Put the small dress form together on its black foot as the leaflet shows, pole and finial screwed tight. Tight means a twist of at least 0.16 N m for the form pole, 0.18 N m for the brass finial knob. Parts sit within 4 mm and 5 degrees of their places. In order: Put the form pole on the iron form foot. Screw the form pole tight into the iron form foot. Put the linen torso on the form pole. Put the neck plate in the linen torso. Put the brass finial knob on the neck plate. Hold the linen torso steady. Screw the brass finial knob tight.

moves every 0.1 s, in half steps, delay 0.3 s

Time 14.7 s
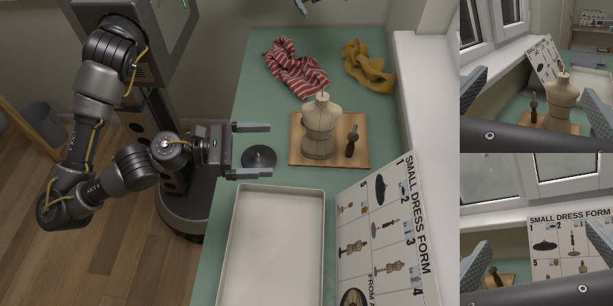C553 R504647359600507498498496400110e379668342 L552647482519507402404521482110e504675588

hold
B500500494
B500500480
R499500498e496494498 L499500498 B500500463
Re493488495 B500500456
B500500463
B500500481
Re507512504
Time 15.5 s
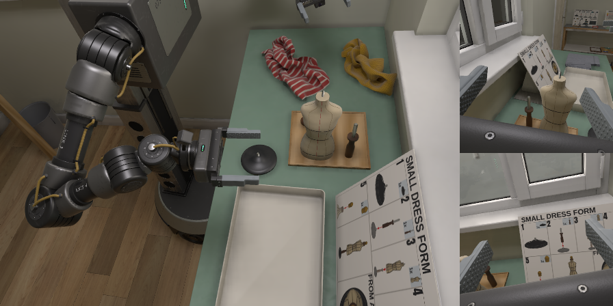C553 R496647353599507491491496400110e372668344 L552647472513507401403521489110e509675583

R503498506
hold
L500498500
hold
hold
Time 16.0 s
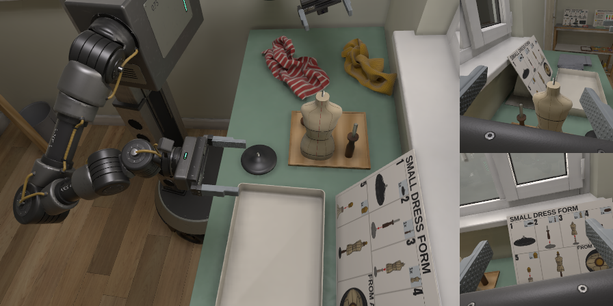C553 R489647349599507486486496401110e363669347 L551647465508507401402521494110e515675576

hold
L506514489506502500495
L511530472513504501484
L520554449524508504500
L527572434531510506473
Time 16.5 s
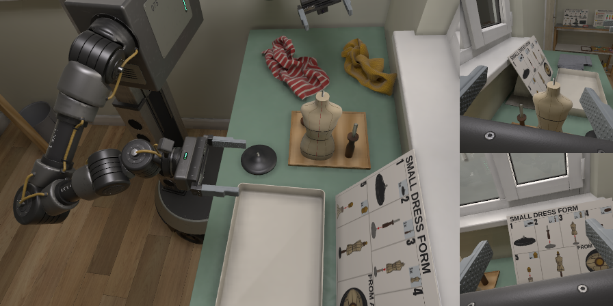C553 R489647349599507486487496401110e363669347 L551647465508507401403521494110e515675576

L532584421537512506500
L533590420540514506488
L533590420540514506500
L533590420540514506489
L532590421540512506500
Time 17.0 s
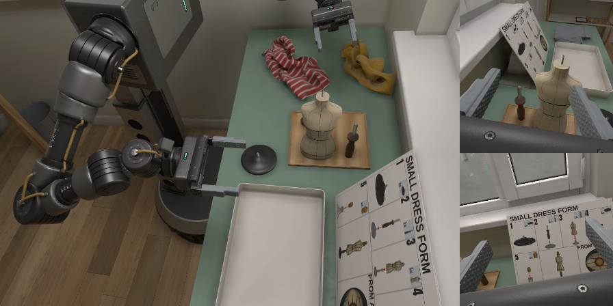C553 R489647349599507486486496401110e363669347 L557662450499529404402517506075e525670564

L533588422540512506489
L530586425538512504500
L529576432535510504496e514406354
L522558448528508503500e497414371
L519538465520504500500e491430394
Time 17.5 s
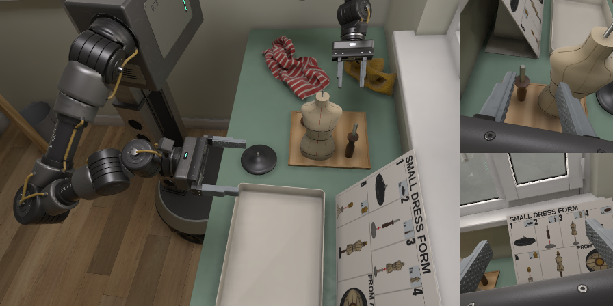C553 R489647349599507486486496401110e363669347 L565684431485558420403507523048e537655537

L510520485511502500500
hold
L501502501501500499500
hold
L501500499
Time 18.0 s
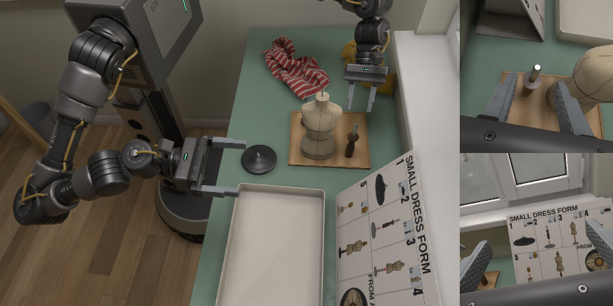C553 R489647348599507486486496401110e363669347 L570695421479570432404500529044e537637508

hold
hold
L499500501
hold
hold
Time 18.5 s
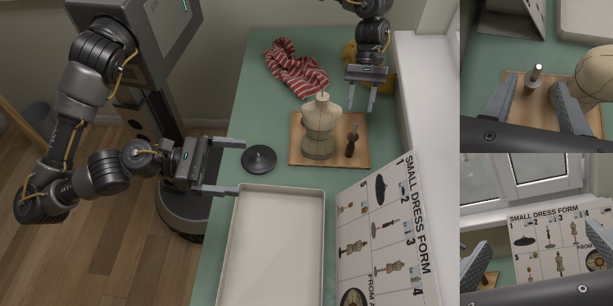C553 R489647348599507486486496401110e363669347 L570695421480571432404500529044e537637507

L499512493
L494526483500500500497
L489544472
L486554463e479512456
L488554465e476512456
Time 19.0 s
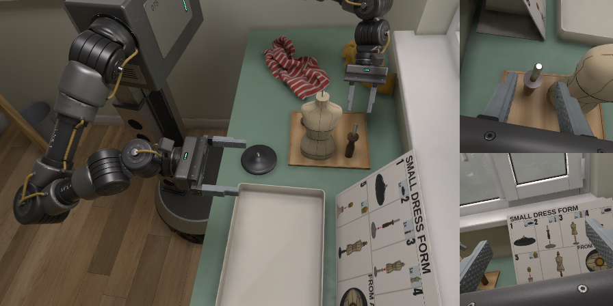C553 R489647349599507486486496401110e363669347 L569698420480571432404500529041e536638505

L490544470e480510460
L494534480500498500500e479512465
L496524484
L497514491
hold
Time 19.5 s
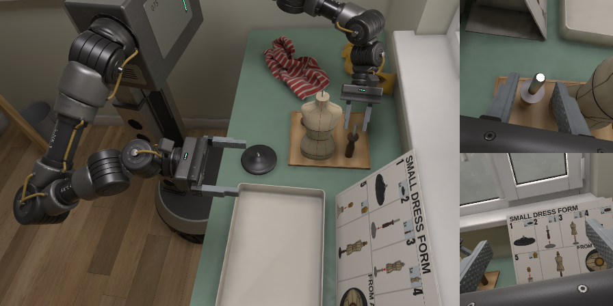C553 R489647348599507486486496401110e363669347 L567709413480571432404500529041e531640495

hold
L501500501500500500460
hold
L500500497
hold
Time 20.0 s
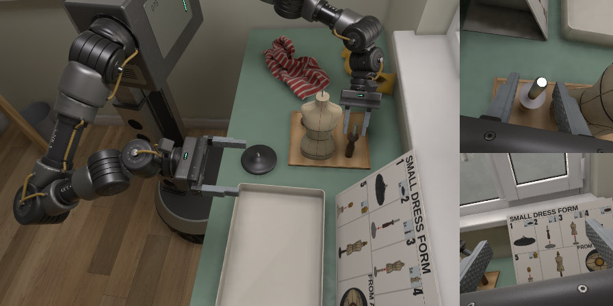C553 R489647349599507486487496401110e363668347 L566711412480571432404500528041e529641493

L500500500
hold
hold
hold
L500482500e513492518
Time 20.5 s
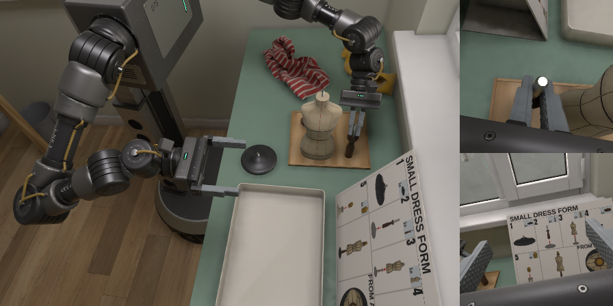C553 R489647348599507486487496401110e363669347 L566711412480571432404500528010e529641492

L500462500e525482537
L500442506
L501436516
L501444538500498500500
L501456561500494500500
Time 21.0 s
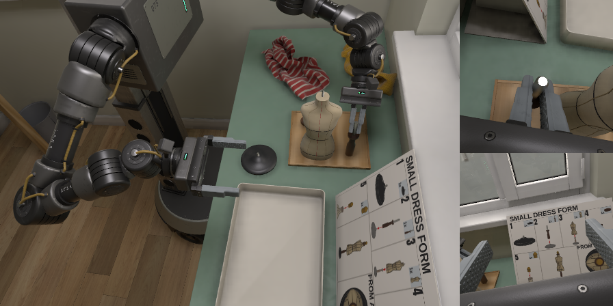C553 R489647348599507486487496401110e363669347 L567707411480571432404500528010e531640495

L498466589499490501500
L487466606499488501500
L470466609499488501500
L447470597499488501500
L422478574499488501500
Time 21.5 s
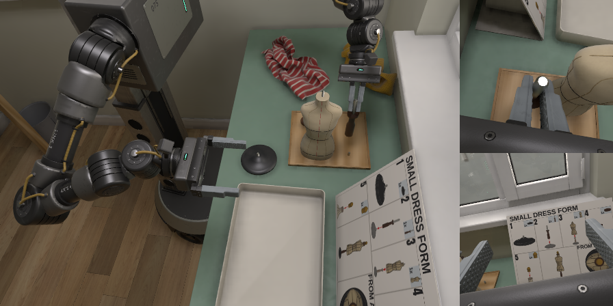C553 R489647348599507486487496401110e363669347 L566694428485571431402500522010e541640526

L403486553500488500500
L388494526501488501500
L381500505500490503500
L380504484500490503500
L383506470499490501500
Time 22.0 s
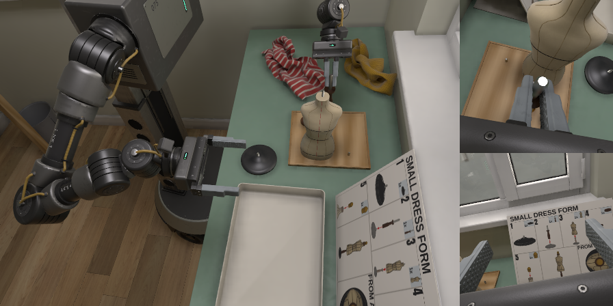C553 R489647349599507486487496401110e363669347 L550689444493571430401501511010e539646550

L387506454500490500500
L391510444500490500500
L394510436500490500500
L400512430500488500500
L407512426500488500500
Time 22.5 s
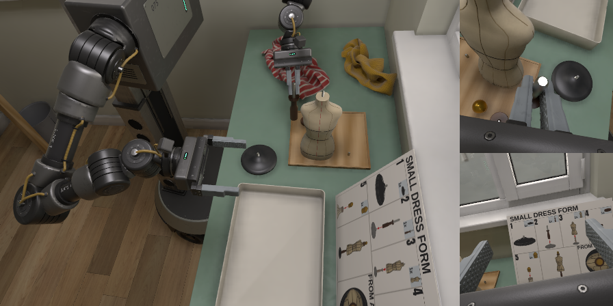C553 R489647349599507486486496401110e363669347 L520690437499571429400500501010e537654543

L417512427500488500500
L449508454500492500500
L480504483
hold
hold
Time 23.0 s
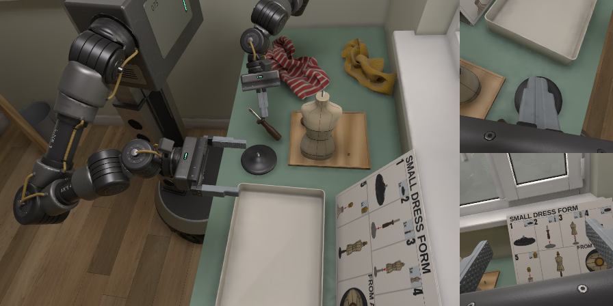C553 R489647348599507486486496401110e363669347 L500693421505570429400500493000e534658521

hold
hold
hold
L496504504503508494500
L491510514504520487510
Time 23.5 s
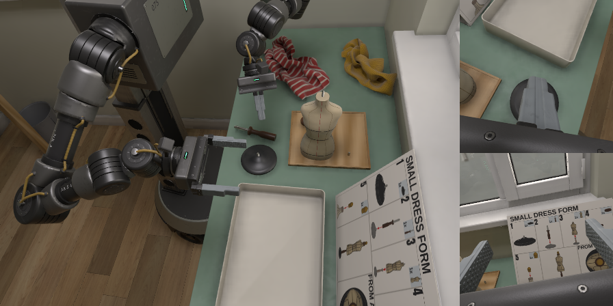C553 R489647349599507486487496401110e363669347 L499693420506570429400500492000e533658517

L484520524509536477508
L479528530513548470510
L477532534516554468500
L474534537517558463509
L474536539517560463500
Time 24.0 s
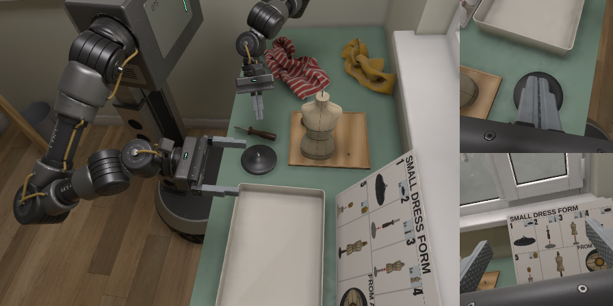C553 R489647349599507486487496401110e363669347 L497696423502573432401510508008e533658518

L474534539517562463504
L477534539517562463500e510458479
L476536541517562463505e507454470
L477534539517560463500e506446460
L477536539517560463504e499452453
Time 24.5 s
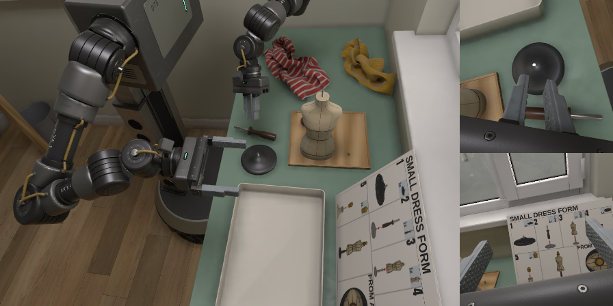C553 R489647349599507486486496401110e363669347 L490705433494584446428535561019e535652516

L480534539517560461500e498452446
L479534541519562462505e489450438
L480532539517560463500e481452432
L480532537517560463504e476444422
L480532537516556465500e469462423
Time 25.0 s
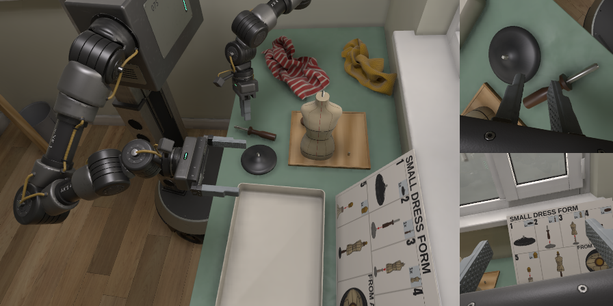C553 R489647348599507486486496401110e363669347 L485713441498591459475539589033e535643507

L484528532516552468500e465478430
L489522525513540476500e469494449
L493514518509528483500e476486459
Le485486476
L499502504
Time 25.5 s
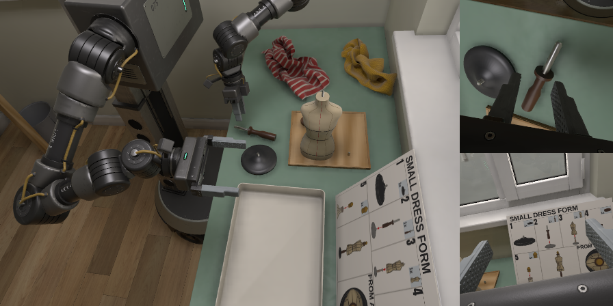C553 R489647348599507486486496401110e363669347 L480721450509595471529526592037e529633490

L499500501500500500500
hold
hold
L503516497
L503534494
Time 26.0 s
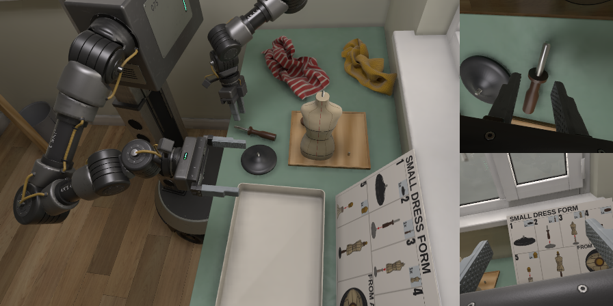C553 R489647349599507486487496401110e363669347 L480722452511595472539521590037e526632485

L503554494
L504562493
L506558494501500499500
L506544494
L501530493
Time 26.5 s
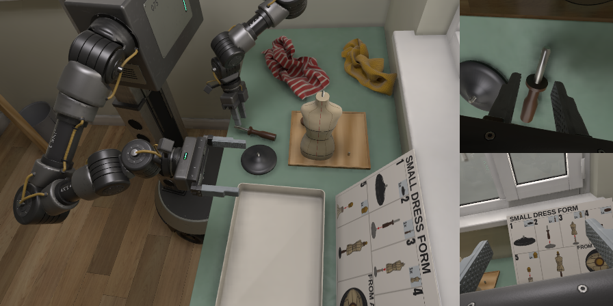C553 R489647348599507486487496401110e363669347 L480729450511596473539521590037e526637487

L501524496
L500514497
hold
hold
L500500500500500500463
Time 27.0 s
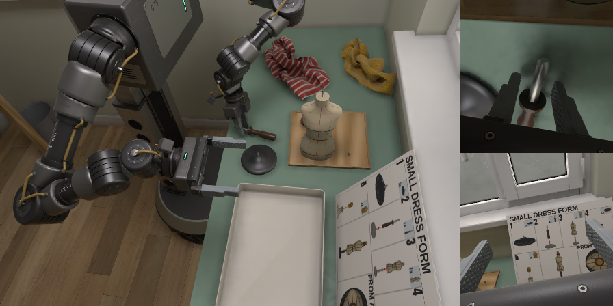C553 R489647348599507486487496401110e363668347 L481739449512596473539520590037e525646489

hold
hold
hold
hold
hold
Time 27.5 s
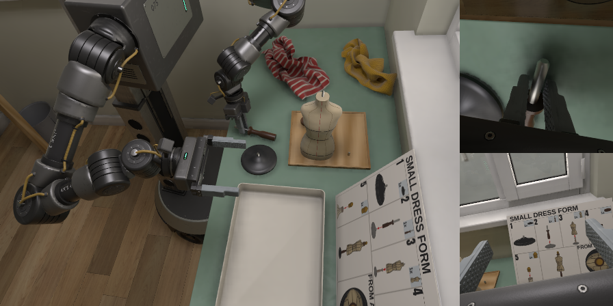C553 R489647348599507486487496401110e363669347 L481739449512596473539520590012e525647490

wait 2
L500480500
L500460500
L501442496
L503438494500498503500
L501450490497494511500
L501468490494488517500
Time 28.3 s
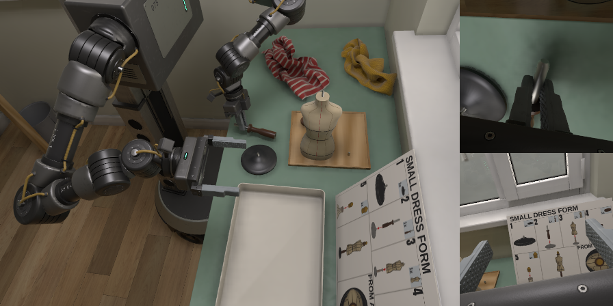C553 R489647349599507486487496401110e363669347 L481734449511596473539521590010e526644489

L503478486491482525500
L503478483490478530500
L504478479490476532500
L504476476490476532500
L504476476490478532500
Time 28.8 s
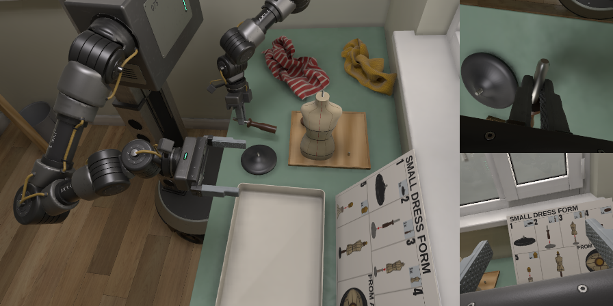C553 R489647348599507486487496401110e363669347 L482725446502595470527528592010e530637493

L504476476488478534500
L506476477488476534500
L507476476490476532500
L507474476490476532500
L506474475490476532500
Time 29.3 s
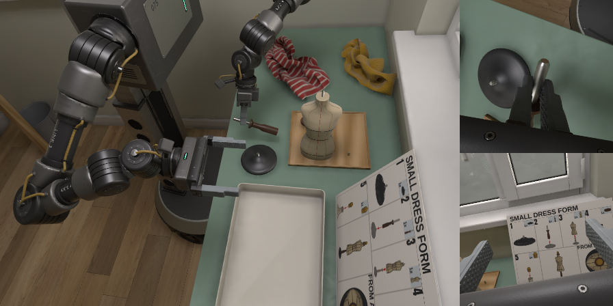C553 R489647348599507486487496401110e363669347 L483718440481589459496541591010e537642512

L507474476490476532500
L507474476490476532500
L507474476488478531500
L507474476487476532500
L507474476488476534500
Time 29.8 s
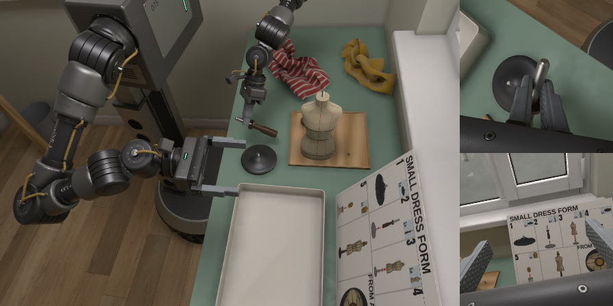C553 R489647348599507486487496401110e363669347 L484713434468579448469543585010e538646522

L507474476490476532500
L510472473490476532500
L509472475490476532500
L510472476488476534500e489530525
L510472476488476534500
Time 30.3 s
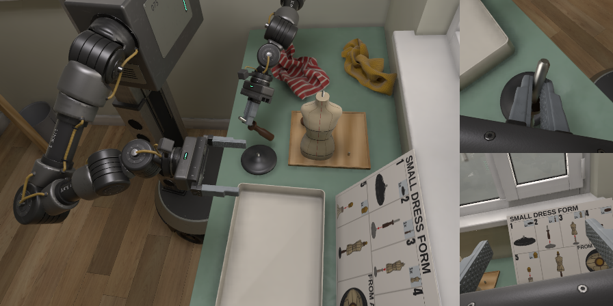C553 R489647349599507486487496401110e363669347 L486707429460564435442538572010e537654531

L510474476490476532500
L511474475490476532500
L513474476490476532500
L511476477490476532500
L510480482488478531500
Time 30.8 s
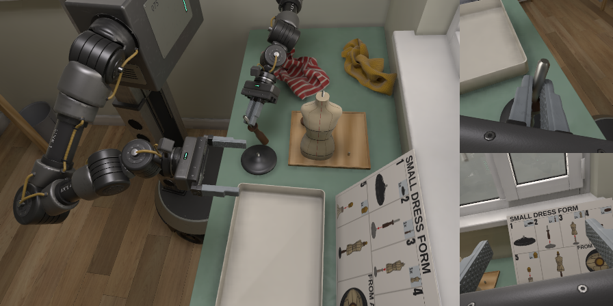C553 R489647349599507486487496401110e363668347 L489700422459546421420524556010e534662537

L509484483490480530500
L507492487493482524500
L506498489494486517500
L504510490
L503520492
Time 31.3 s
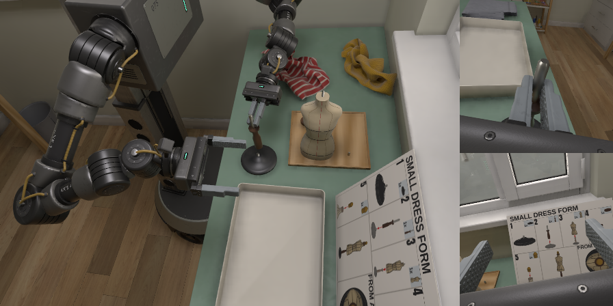C553 R489647349599507486487496401110e363668347 L492695417465529411408505538010e528671541

L501516496
hold
hold
hold
L500502500
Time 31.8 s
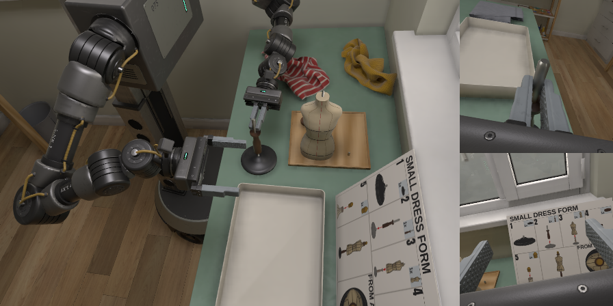C553 R489647348599507486487496401110e363668347 L493698415467525409406501534010e525676541

L500504500
L500506500
L499506501
L499506501
L499508501
L500508500
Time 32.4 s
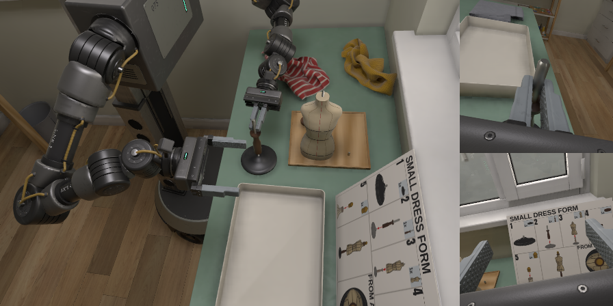C553 R489647348599507486487496401110e363669347 L493699415467526409406501534010e525676541

L500510500
L500510500
L500510500
L500510500
L500510500
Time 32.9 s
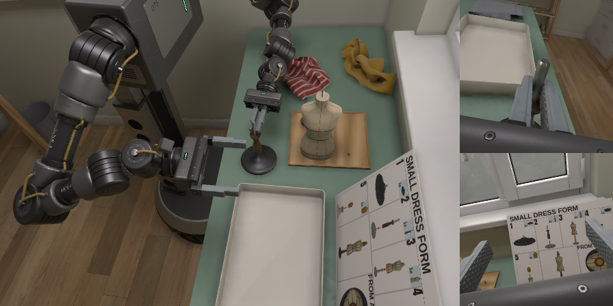C553 R489647348599507486487496401110e363669347 L492701416467526409406501534010e524677541

L501510501
L501510501
L500508500
L500508503
L500500500500500500500
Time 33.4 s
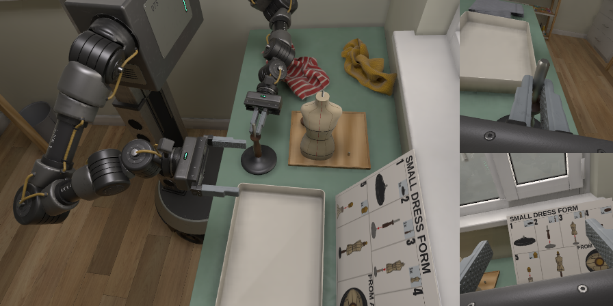C553 R489647348599507486487496401110e363669347 L492703415467525409406501534010e523678541

hold
hold
hold
hold
hold
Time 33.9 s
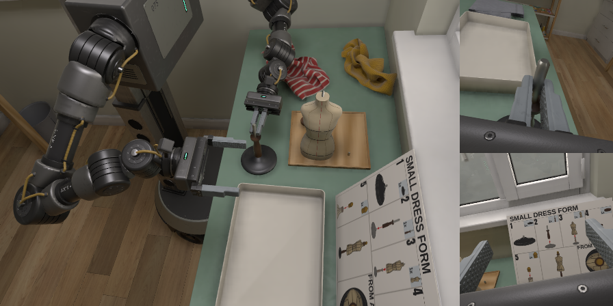C553 R489647349599507486487496401110e363669347 L492703415467525409406500534010e523679541

L500500503500500500529
hold
hold
hold
hold
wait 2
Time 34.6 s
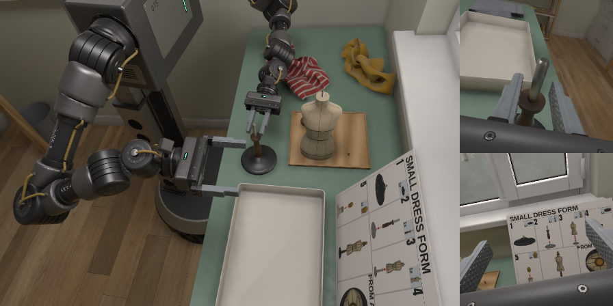C553 R489647349599507486487496401110e363669347 L492703416467525409406500534039e523679541

R507508501491500506500 L503496509
R520520506480498514493 L508490523
R538536513464494527500 L518478538501498499500
R555552522447488541488 L528466548504494499506
R556558523443486545500 L534458540508490500500
R542550520449484539500 L532458521513486502500
R530542519457484534500 L530458507516482502500
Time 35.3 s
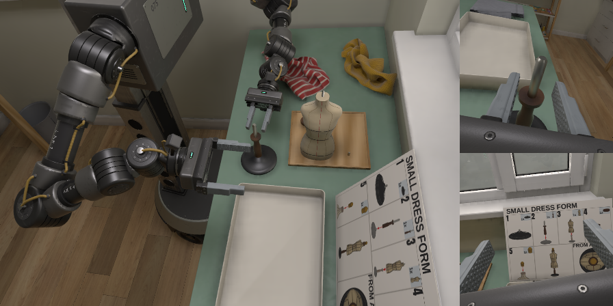C553 R492650350598513487489484402103e367666343 L494701419468526409406501533039e524677545

R524538519460484531495e578454462 L527458502516480502505
R522538523462482532500e594486475 L533456502518478502500
R524538530460478534500e610500484 L540452500521476502500
R524538533459474535500 L544448502523474500500
R521536533459472535494 L545450500523474500506
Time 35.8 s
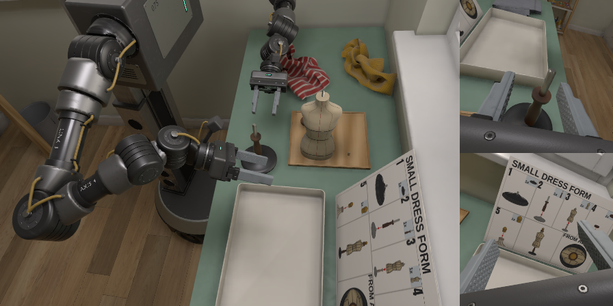C553 R503662355592538487512444418093e386650328 L501691425479535409402497521050e529669550

R515532533463472534500 L545452500521476502500
R511528534466470534500e609468499 L545454500521476502500
R511530537466470534495e599434492 L547456502521474502505
R507530544464464535500e593400492 L554454500524472502500
R502532551463458539500e600388502 L564452502527470502500
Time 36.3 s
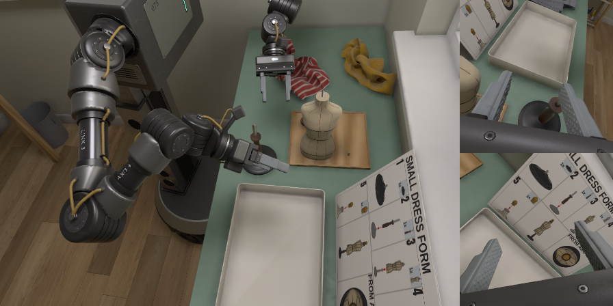C553 R508671363581558489544428446087e413649326 L512680425497550414400494500056e538651543

R497534559462450544495e606388513 L571448503528468500505
R491536571460440548500e617394536 L576448506531464500500
R482536585460432551494e625396553 L578452508530464502500
R474532596463424553500e624396566 L565462506524470502500
R465528602469422554495e618394583 L544478505516482502500
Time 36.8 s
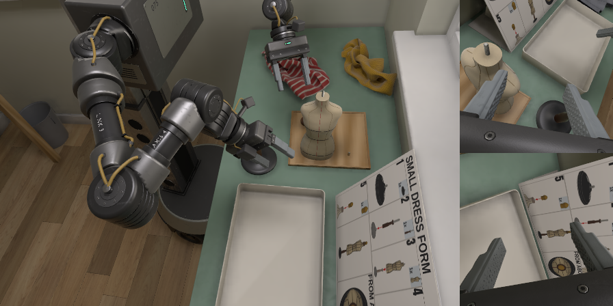C553 R509679374564577492576436488077e438629327 L526668426515566427403495475066e543625532

R458526609476418552500e607396594 L521490502508490500500
R454520610483416551496e595408602 L507494501
R454518604490420547500e580444592
R458516594497428542500e566478578
R468514573503446531500
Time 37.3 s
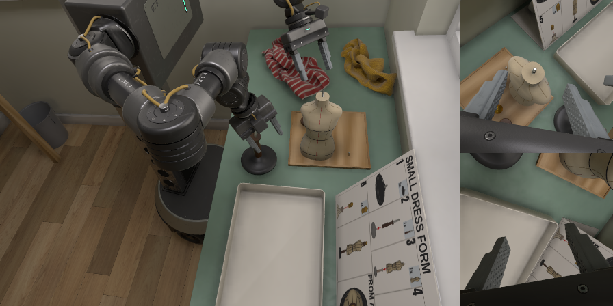C553 R502687396530595496581477554066e466603344 L539660427528578443410500455066e542608522

R478510549504462521500
R489504525503480511500
R496500510501494504497
R500500503500500500497
R500500500500500500497
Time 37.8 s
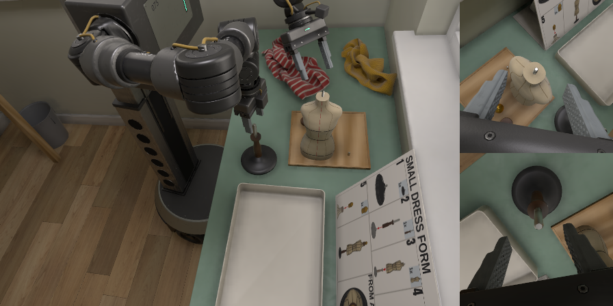C553 R494690416502600499544500590062e481597362 L539660427528578444411500455066e542607522

R500500500
hold
hold
R500518500
R500538500501500499494
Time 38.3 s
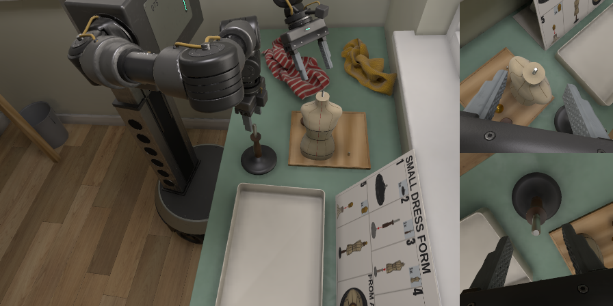C553 R493691417500600500541500591059e482597363 L539660427528578444411500455066e542607522

R499564501
R499580499500500500496
R499582499
R500570500500500497495
R500550500500500497500
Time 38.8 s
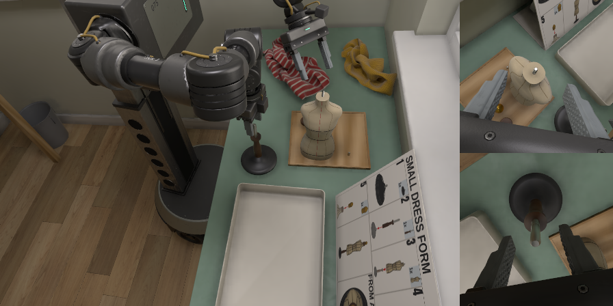C553 R493699417500600500541500591049e483603363 L539660427528578444411500455066e542607522

R499536501
R500518500
hold
R500500500
hold
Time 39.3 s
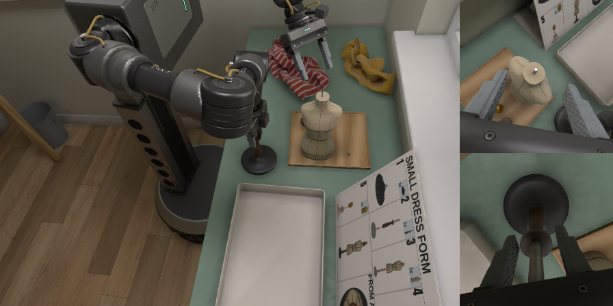C553 R493713417500600500541500591044e485616363 L539660427528578444411500455066e542607522

hold
R500500500500500500488 L500500500
hold
hold
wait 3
R500500500500526500500
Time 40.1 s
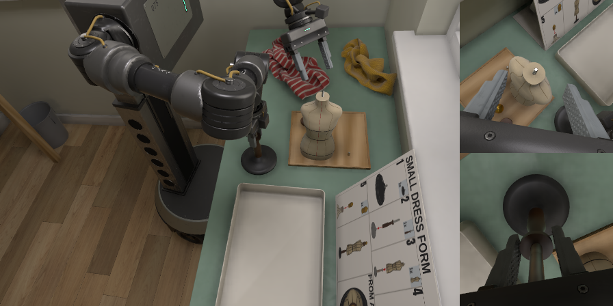C553 R493714417500600500541500591033e485617363 L539660427528578444411500455066e542607522

R500500500500570500500e499500499 Le500498500
R500500500500606500500
R500500500500622500500
R500500500500624500500
R500500500501626499500
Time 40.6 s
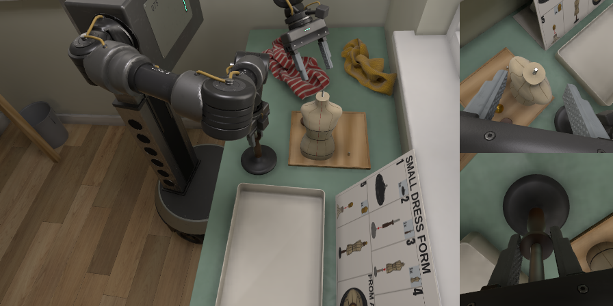C553 R493714417500600500566500576033e485617363 L539660427528578444411500455066e542607522

R500500500501626499500e497504494
R500500500501624499500
R500500500500626500500e503482506 Le500498500
R500500500500624500500
R500500500500624500500e501490501 Le500500500
